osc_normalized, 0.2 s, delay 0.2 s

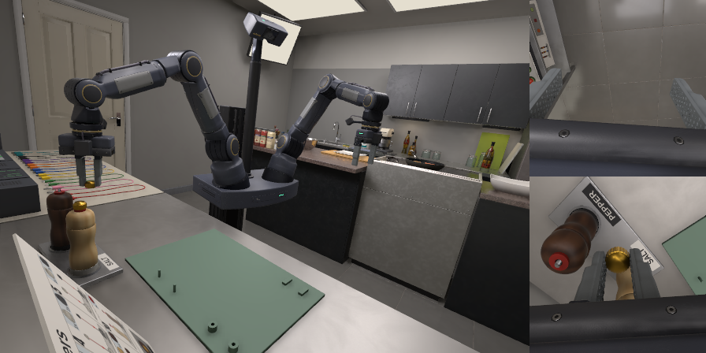R 182 -678 1058, 0 0 -100, 41 91 0, 23. L 483 166 1139, 0 0 -100, 0 100 0, 110. Base. Camera 968 -784 1291, -71 66 -25, 65 75 11

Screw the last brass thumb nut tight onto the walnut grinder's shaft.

[-0.039, -0.113, 0.053, -0.006, -0.003, 0.085, 0.75, 0.000, 0.000, 0.000, 0.000, 0.000, 0.000, -1.00, 0.000, 0.000, 0.000]
